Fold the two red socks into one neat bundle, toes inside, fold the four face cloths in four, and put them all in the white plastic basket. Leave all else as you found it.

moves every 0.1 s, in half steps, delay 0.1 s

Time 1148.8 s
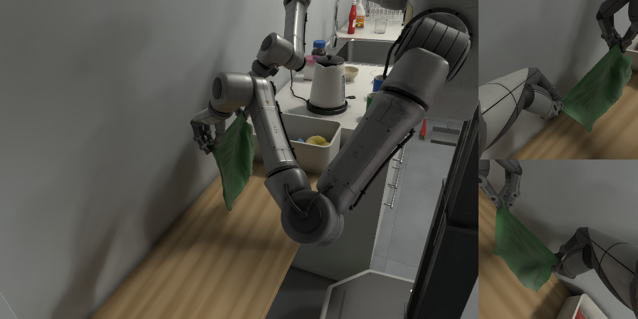C533 R494630518499600492400500508000t517544635i526555636m503550635r489549631e556542594 L475629472505600507577500436000t519449632i520437636m505443634r488446632e529622385

Rt504534483 Lt502476487
Rt504534483 Lt502476487
Rt504534483 Lt502476487
Rt504534483 Lt502476487
Rt504534483 Lt502476487
Rt504534483 Lt502476487
Rt504534483 Lt502476487
Rt504534483 Lt502476487
Rt504534483 Lt502476487
Rt504534483 Lt502476487
Rt504534483 Lt502476487
Rt504534483 Lt502476487
Rt504534483 Lt502476487
Rt504534483 Lt502476487
Rt504534483 Lt502476487
R492512502t504534483 L496514507t502476487
R473540503t504534483 L480542519t502476487
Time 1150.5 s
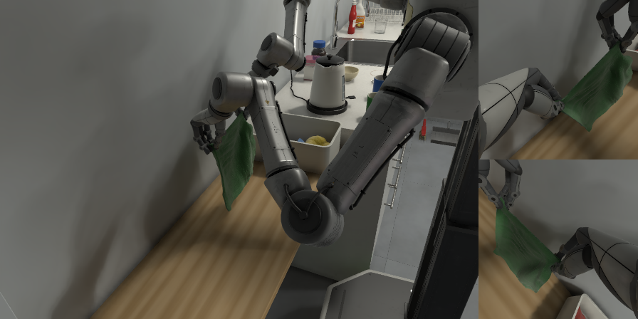C533 R494630518499600492400500508000t517544635i526555636m503550635r489549631e555543594 L474629472505600507577500436000t519449632i520437636m505443634r488446632e529623385

R501504489t504534483 L509504509t502476487
R574404465t504534483e512430502 L580402480t502476487e489484487
R571410471t504534483e511434501 L575410475t502476487
R479544509t504534483e492538498 L481544510t502476487
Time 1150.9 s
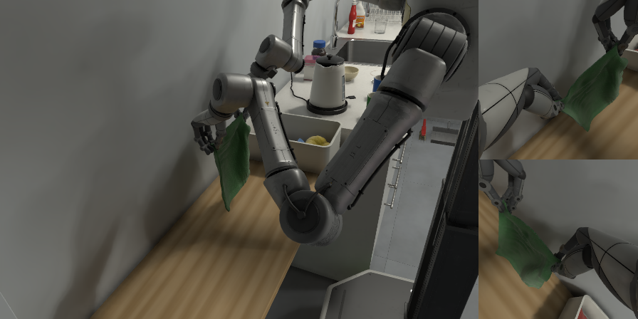C533 R499623515499600491400499508000t517544635i526555636m503550635r489549631e556537593 L481622471504600507577501436000t519449632i520437636m505443634r488446632e529622384

R450578520t504534483e488562498 L450576520t502476487
R523462495t504534483e509466505 L522460494t502476487
R547424485t504534483e511440504 L548424483t502476487
R483540511t504534483e494536499 L482540508t502476487
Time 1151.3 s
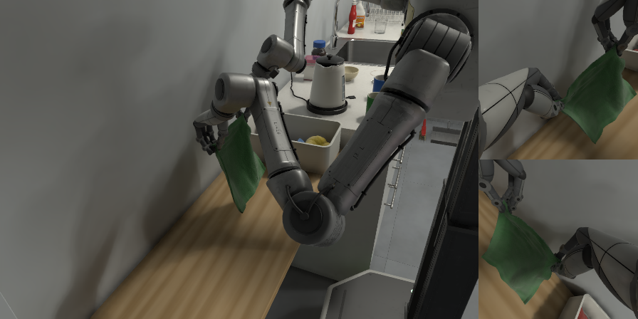C533 R498624515499600491400500508000t517544635i526555636m503550635r489549631e556537593 L480623471505600507577501436000t519449632i520437636m505443634r488446632e529622384

R428606531t504534483e480586487 L429604529t502476487
R439554528t504534483 L439552528t502476487
R475486516t504534483 L474486511t502476487
R504476509t504534483 L498478495t502476487
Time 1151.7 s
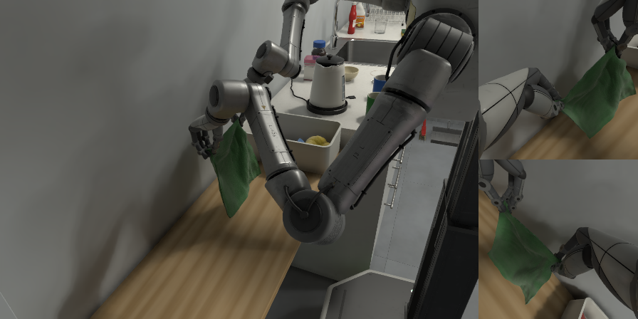C533 R489635519500600492400500508000t517544635i526555636m503550635r489549631e554546592 L471634475506600506577500436000t519449632i520437636m505443634r488446632e529624388

R513486505t504534483 L508486490t502476487
Rt504534483 Lt502476487
Rt504534483 L503498499t502476487
Rt504534483 Lt502476487
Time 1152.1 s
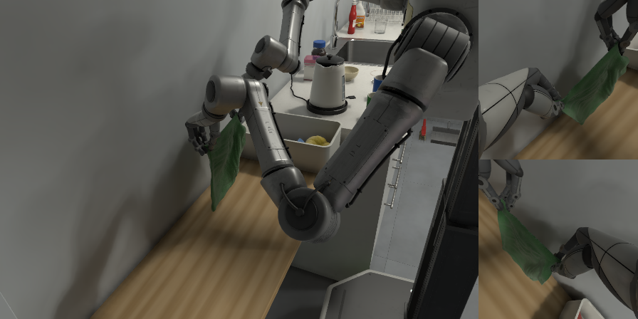C533 R490632520499600492400500508000t517544635i526555636m503550635r489549631e555544593 L471631474505600507577501436000t519449632i520437636m505443634r488446632e528623388

Rt504534483 Lt502476487
R504500502t504534483 Lt502476487
Rt504534483 Lt502476487
Rt504534483 Lt502476487
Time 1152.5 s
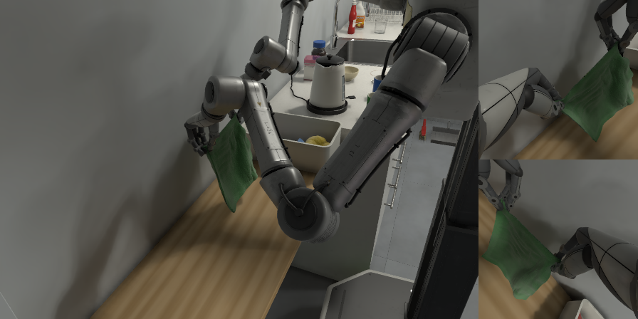C533 R489633520499600492400500508000t517544635i526555636m503550635r489549631e555544593 L470632474505600506577500436000t519449632i520437636m505443634r488446632e528623388

Rt504534483 Lt502476487
R504498500t504534483 L503498499t502476487
Rt504534483 L503498499t502476487
Rt504534483 Lt502476487
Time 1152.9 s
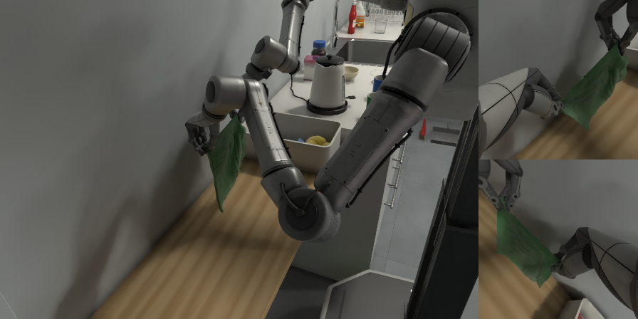C533 R489633520499600492400500508000t517544635i526555636m503550635r489549631e555544593 L470632474505600506577500436000t519449632i520437636m505443634r488446632e528623388

Rt504534483 Lt502476487
R504496502t504534483 Lt502476487
Rt504534483 Lt502476487
Rt504534483 Lt502476487
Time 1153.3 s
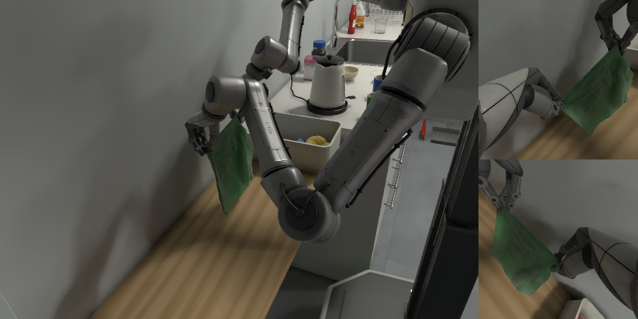C533 R489633520499600492400500508000t517544635i526555636m503550635r489549631e555544593 L470632474505600506577500436000t519449632i520437636m505443634r488446632e528623387

Rt504534483 Lt502476487
Rt504534483 Lt502476487
Rt504534483 Lt502476487
Rt504534483 Lt502476487
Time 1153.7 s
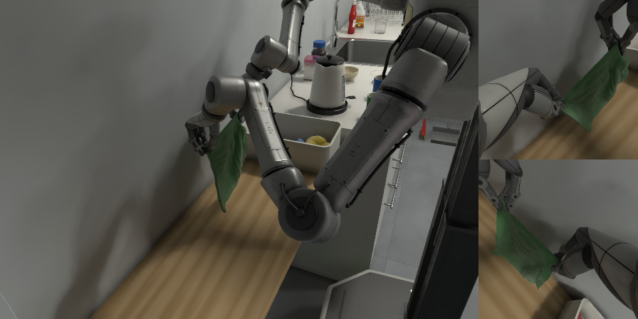C533 R489633520499600492400500508000t517544635i526555636m503550635r489549631e555544593 L470632474505600506577500436000t519449632i520437636m505443634r488446632e528623388

Rt504534483 Lt502476487
Rt504534483 Lt502476487
Rt504534483 Lt502476487
Rt504534483 Lt502476487
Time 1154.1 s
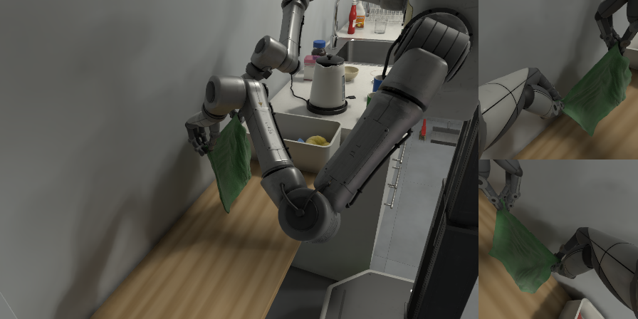C533 R489633520499600492400500508000t517544635i526555636m503550635r489549631e555544593 L470632474505600506577500436000t519449632i520437636m505443634r488446632e528623388

Rt504534483 Lt502476487
Rt504534483 Lt502476487
Rt504534483 Lt502476487
Rt504534483 Lt502476487
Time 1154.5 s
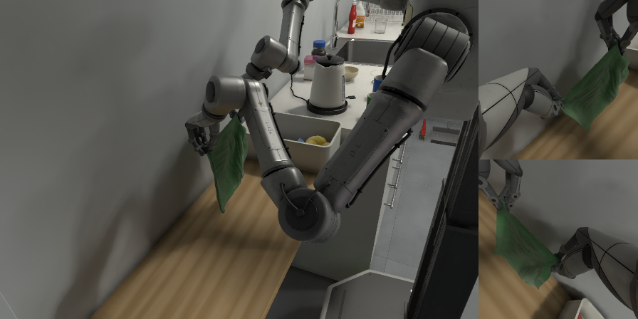C533 R489633520499600492400500508000t517544635i526555636m503550635r489549631e555544593 L470632474505600506577500436000t519449632i520437636m505443634r488446632e528623388

Rt504534483 Lt502476487
Rt504534483 Lt502476487
Rt504534483 Lt502476487
Rt504534483 Lt502476487
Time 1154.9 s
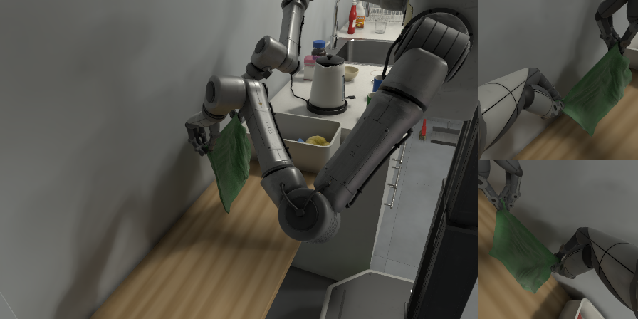C533 R489633520499600492400500508000t517544635i526555636m503550635r489549631e555544593 L470632474505600506577500436000t519449632i520437636m505443634r488446632e528623388

Rt504534483 Lt502476487
Rt504534483 Lt502476487
Rt504534483 Lt502476487
Rt504534483 Lt502476487
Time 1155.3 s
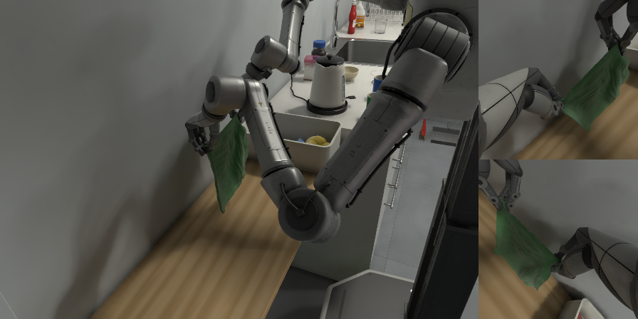C533 R489633520499600492400500508000t517544635i526555636m503550635r489549631e555544593 L470632474505600506577500436000t519449632i520437636m505443634r488446632e528623388

Rt504534483 Lt502476487
Rt504534483 Lt502476487
Rt504534483 Lt502476487
Rt504534483 Lt502476487
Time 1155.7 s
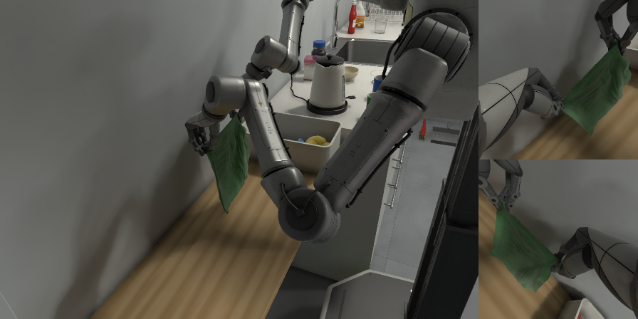C533 R489633520499600492400500508000t517544635i526555636m503550635r489549631e555544593 L470632474505600506577500436000t519449632i520437636m505443634r488446632e528623388

Rt504534483 Lt502476487
Rt504534483 Lt502476487
Rt504534483 Lt502476487
Rt504534483 Lt502476487
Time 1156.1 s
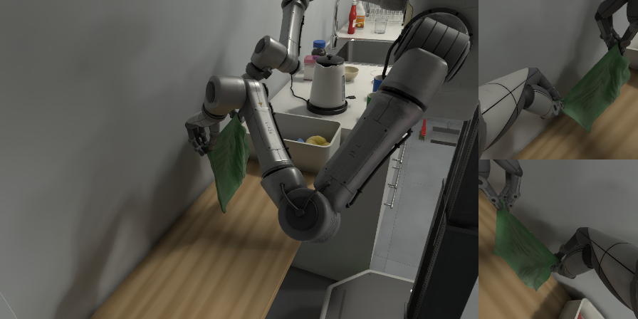C533 R489633520499600492400500508000t517544635i526555636m503550635r489549631e555544593 L470632474505600506577500436000t519449632i520437636m505443634r488446632e528623388

Rt504534483 Lt502476487
Rt504534483 Lt502476487
Rt504534483 Lt502476487
Rt504534483 Lt502476487
